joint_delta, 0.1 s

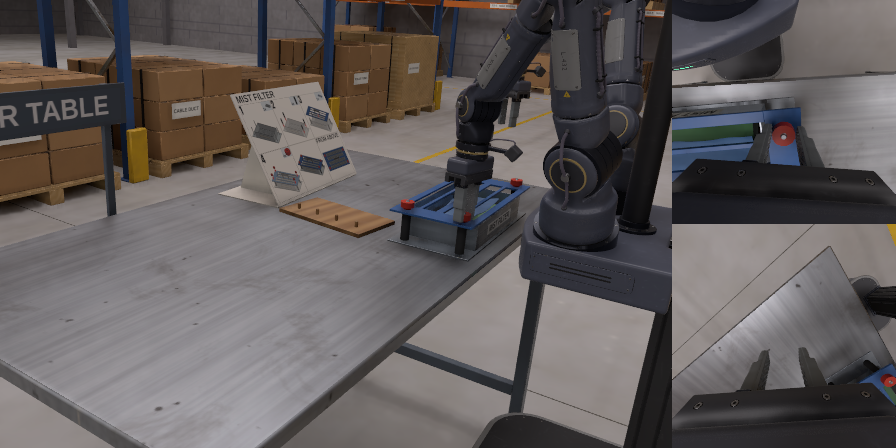R joints 10 10 -15 98 -17 65 -73, 390 -414 192, 0 0 -100, -82 57 0, 39. L joints -11 9 -2 140 -35 39 27, 273 200 91, 0 3 -100, 18 98 3, 32. Torso joints 540. Base. Camera -144 1409 491, 49 -81 -33, -85 -53 5

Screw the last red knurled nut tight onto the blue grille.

L501500499500500501497491 B500500500
